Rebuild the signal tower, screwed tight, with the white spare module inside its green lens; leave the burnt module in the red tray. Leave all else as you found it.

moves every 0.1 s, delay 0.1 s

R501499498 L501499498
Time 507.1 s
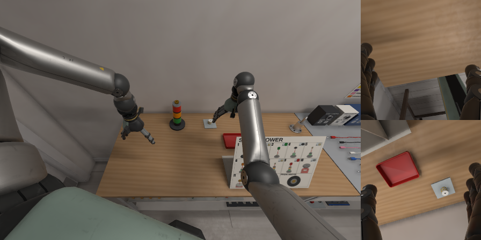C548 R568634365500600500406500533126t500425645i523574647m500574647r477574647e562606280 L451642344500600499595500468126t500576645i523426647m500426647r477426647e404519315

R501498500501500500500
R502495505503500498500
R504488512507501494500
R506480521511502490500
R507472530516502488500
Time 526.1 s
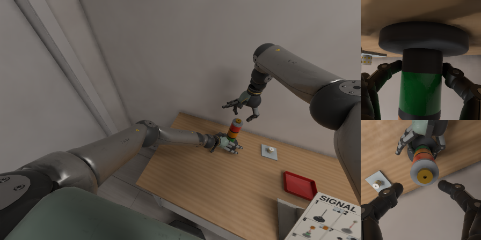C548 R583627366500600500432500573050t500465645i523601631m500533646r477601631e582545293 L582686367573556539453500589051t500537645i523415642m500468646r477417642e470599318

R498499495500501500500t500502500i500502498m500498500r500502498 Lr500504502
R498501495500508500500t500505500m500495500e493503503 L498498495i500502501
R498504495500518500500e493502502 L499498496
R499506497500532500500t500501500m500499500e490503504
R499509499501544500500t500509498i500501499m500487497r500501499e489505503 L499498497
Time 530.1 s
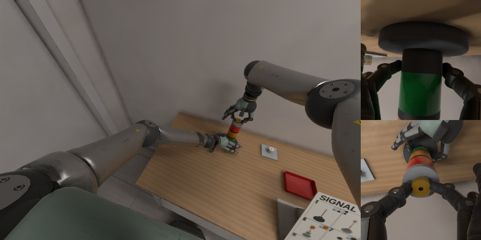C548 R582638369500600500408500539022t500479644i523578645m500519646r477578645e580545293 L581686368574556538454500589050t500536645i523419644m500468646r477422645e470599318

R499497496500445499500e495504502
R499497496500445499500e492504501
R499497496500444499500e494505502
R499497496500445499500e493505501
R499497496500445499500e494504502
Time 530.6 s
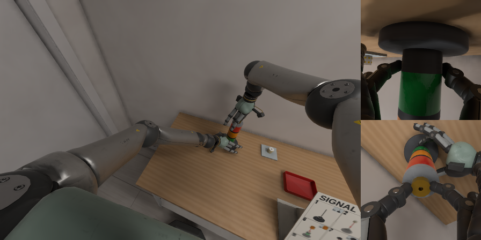C548 R583639368499600500421500439022t500479644i523578645m500519646r477578645e580545293 L582686368574556538454500589050t500536645i523419644m500468646r477422645e470599318

R499497496500444499500e494504502
R499497496500445499500e494504502
R499497496500444499500e495502502
R499497496500445499500e495503502
R499497496500445499500e494505502
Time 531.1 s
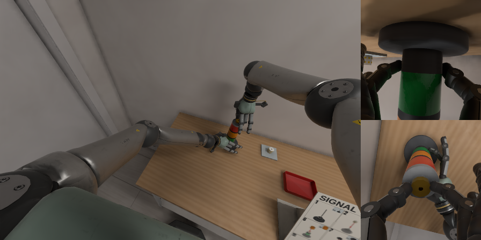C548 R583639368500600500513500401022t500479644i523578645m500519646r477578645e580545293 L582686367574556538454500589050t500536645i523419644m500468646r477422645e470599318

R499497496500444500500e495505502
R499497496500445500500e495504501
R499497496500445500500e496503502
R499497496500445499500e496499501
R499497496500444499500e496494500
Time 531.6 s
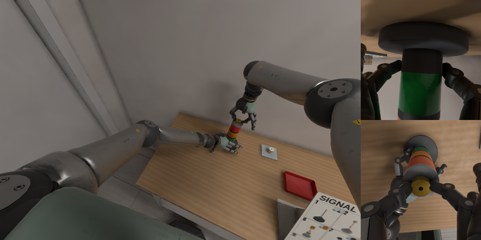C548 R583639368500600500593500462022t500479644i523578645m500519646r477578645e580545293 L582686367574556538454500589050t500536645i523419644m500468646r477422645e470599318

R499497496500444500500t500516494m500474489e497490499
R499497496500445500500t500499500m500499500e498490499
R499497496500458500500m500499500
R500498496500480500500t500499500m500500499
R500498496500495500500m500499499
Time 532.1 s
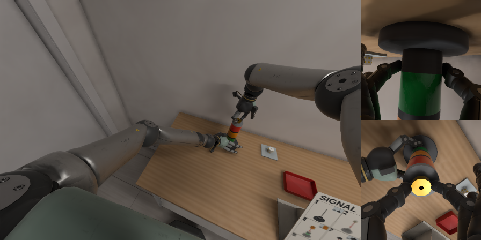C548 R582638368500600500587500550027t500478645i523578645m500522647r477578645e580538293 L582686368574556538454500589050t500536645i523419644m500468646r477422645e470599318

Rt500499500m500499499
Rt500495500i500502499m500503500r500502499
Rt500494500i500513493m500504500r500513493
R499499498t500496500i500516491m500504500r500516491
R499500499i500515491m500502500r500515491
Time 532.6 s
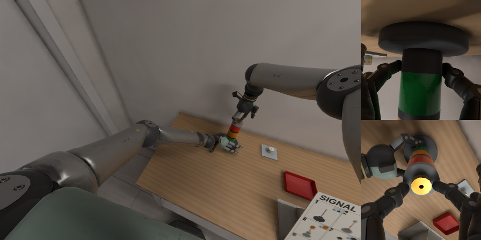C548 R583638368500600500586500551034t500473645i523585642m500525647r477585642e580537293 L582686368574556538454500589050t500536645i523419644m500468646r477422645e470599318

R499500499i500511492r500511492
Ri500508493r500508493
Ri500504496r500504496
Ri500504496r500504496
R500499497500503500500i500502498r500502498
R500499498500522500500
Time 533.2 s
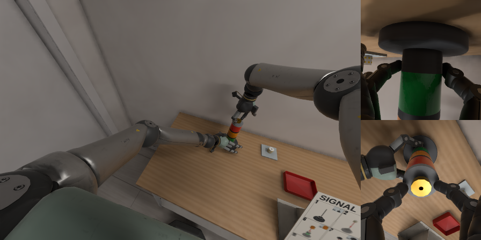C548 R582638369500600500586500551037t500472645i523597634m500526647r477597634e579538293 L582686368574556538454500589050t500536645i523419644m500468646r477422645e470599318

R500499498500544500500
R499499497501555501500i500504497r500504497
R499499496501557501500
R501499496500556500500i500505496r500505496
R500500496500556500500i500504496r500504496
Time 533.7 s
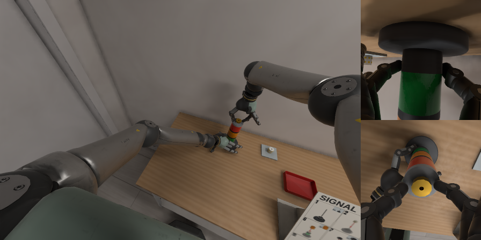C548 R583638369500600501597500476037t500472645i523597634m500526647r477597634e580543293 L582686368574556538454500589050t500536645i523419644m500468646r477422645e470599318

R499499496500557500500i500504496r500504496
R499499495500557500500
R498499495501557500500i500502498r500502498e492510502
R499499495501557500500e497503500
R500499494500556501500e497502501
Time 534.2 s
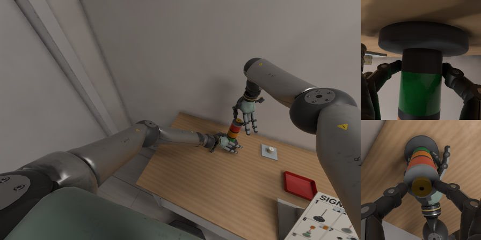C548 R583638369500600500525500403037t500472645i523599633m500526647r477599633e577551295 L582686368574556538454500589050t500536645i523419644m500468646r477422645e471599318

R499499494500556501500e496502501
R499498496501557500500i500505495r500503498e497502501
R499499496501556500500e494506500
R499500495500557501500r500504496e493506502
R499499495500557501500r500504497e494503501
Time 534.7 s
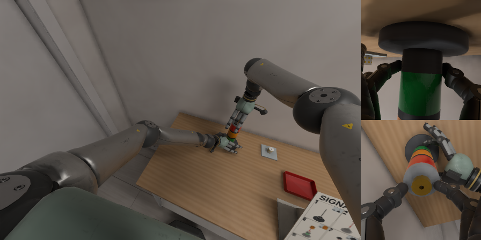C548 R583638369500600500426500432037t500472645i523598633m500526647r477599632e577551295 L582686368574556538454500589050t500536645i523419644m500468646r477422645e471599318

R500498495500557500500e494503502
R499499495501557500500e496505501
R499499495501557500500i500502498e497504501
R500499495500557501500e495502501
R499499495500557501500i500505496e494502500
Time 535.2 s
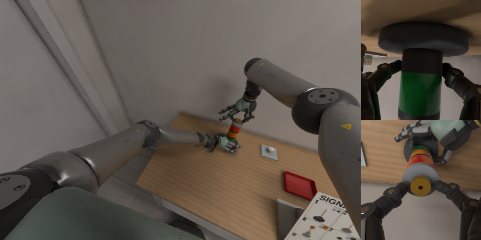C548 R583638369500600500406500534037t500472645i523598633m500526647r477602629e577551295 L582686368574556538454500589050t500536645i523419644m500468646r477422645e471599318

R499499495501556500500e496506501
R499499495501557500500e497505501
R500499495500556501500e495502501
R499498495500557501500i500502498e494502501
R498499495501556500500e495506501
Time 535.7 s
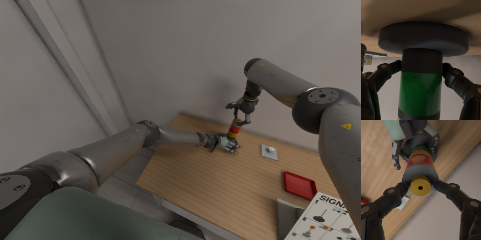C548 R583638369500600500486500599037t500472645i523601630m500526647r477602629e577550295 L582686368574556538454500589050t500536645i523419644m500468646r477422645e470599318

R499499496501557500500e491509501
R500499495501557501500t500501500m500498500e485514503
R499499495501557501500t500504500m500495500e484514503
R498500494500554500500t500508500m500492500e483511502
R498499494500534500500t500511500
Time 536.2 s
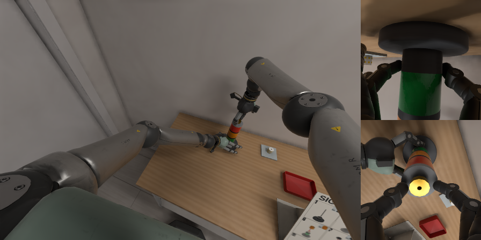C548 R583639369500600500581500558034t500473645i523601631m500524647r477602629e573555296 L582686368574556538454500589050t500536645i523419644m500468646r477422645e471600318

R499498495500513500500t500501500m500495500
Rt500502499i500502498m500494498
Rt500509496i500499500m500483493r500496504
R499499494501496500500t500518493i500496503m500475488r500494505 Lt500466488i500501500m500547478
R499498494501478500500t500520492i500494505m500473487r500494505 Lt500469490m500542482
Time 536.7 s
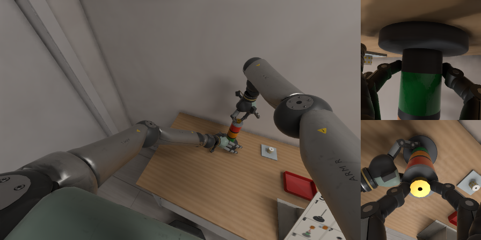C548 R583639369500600500595500530025t500477645i523599632m500519646r477602630e570556296 L582686368574556538454500589050t500536645i523419644m500468646r477422645e471599318

R499498495500456499500i500495504m500473488r500494505e516489499 Lt500472492i500502501m500539485
R499498495500446499500i500497502r500494505 Lt500474492i500502501m500537486
R500497494500443500500i500497502r500493505 Lt500475493m500535487
R500498495500443500500 Lt500476494m500534488
R500498495500444499500i500497502 Lm500533489
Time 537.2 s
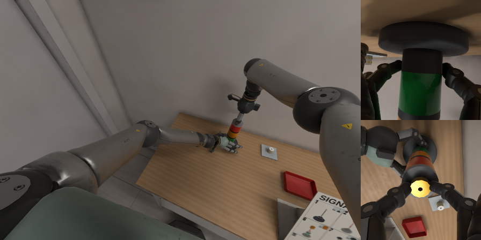C548 R583638369500600500547500589023t500478644i523591639m500518646r477592638e578549294 L582686368574556538454500589051t500537645i523422645m500468647r477422645e470599318

R500497495500443499500i500497502r500496502 Lt500477494m500532489
R501498496499443499500r500495503e494498502
R501498496499444499500e491503502 Lm500531490
R500498497500445499500m500472487r500495503e495504502 Lt500478495
R501498497500444500500e495506502
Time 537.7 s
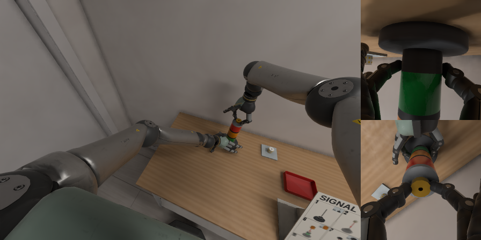C548 R583638369500600500444500583023t500478644i523588641m500519646r477585642e580544294 L582686368574556538454500589051t500537645i523422645m500468647r477422645e471599318

R501498497500444500500e495506502
R501498497500443499500e493504501
R501498497500443499500e494505502
R500498497500443499500e494505502
R500498497500443499500e494504502
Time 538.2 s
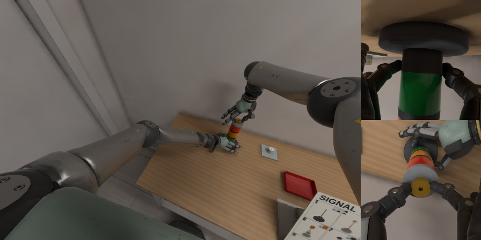C548 R583638368499600500401499490023t500478644i523587641m500519646r477582644e581544294 L582686368574556538454500589051t500537645i523422645m500468647r477422645e471599318

R500498497500444499500e493505502
R500498498500443499500e493506503
R500498497500442499500e494505502
R499498497500443499500e494504502
R499498497500444499500e495504502
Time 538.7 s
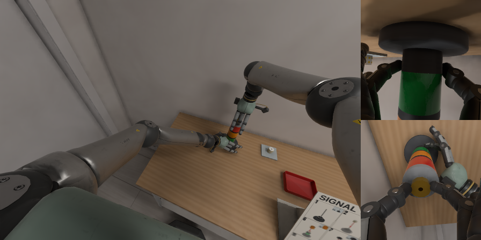C548 R583638369500600500463500407023t500478644i523587641m500519646r477582644e580544294 L582686368574556538454500589051t500537645i523422645m500468647r477422645e470599318

R499498497500444499500e496503502
R499498497500442500500e494504501
R499498497500443500500e496506502
R499498496500444500500e496504501
R499498496500444500500e496503501
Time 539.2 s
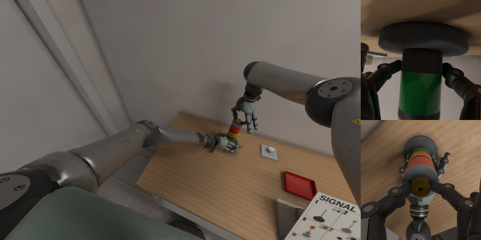C548 R583638369500600500565500424023t500478644i523587641m500519646r477582644e580544294 L582686368574556538454500589051t500537645i523422645m500468647r477422645e470599318

R499498497500443499500e495499501
R499498496500443499500t500515495m500477491
R500498496500443500500t500506498m500491497
R500498496500446500500t500499500m500499500
R500498496500465500500m500501500
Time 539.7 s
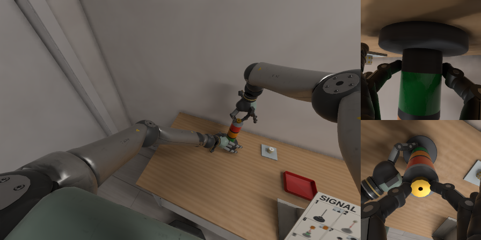C548 R583638369500600500597500522024t500478645i523587641m500519646r477582644e580539293 L582686368574556538454500589051t500537645i523422645m500468647r477422645e470599318

Rt500499500
Rm500500499
R499499498500500500500t500497500m500501500
Rt500496500m500503500
Rt500496500m500503500
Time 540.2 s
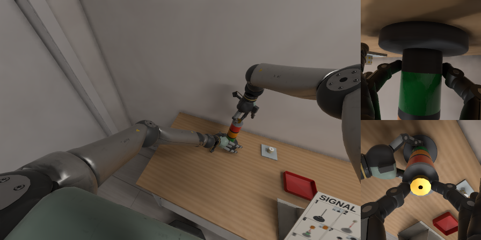C548 R583638368500600500586500551029t500476645i523587641m500522647r477582644e580537293 L582686368574556538454500589051t500537645i523422645m500468647r477422645e470599318

Rt500498500i500502499m500503500r500503499
R500499498500504500500i500508494r500511493
R500499498500524500500r500514490
R499499498501546500500m500501500r500512492
R500499497501555500500i500511491r500510492
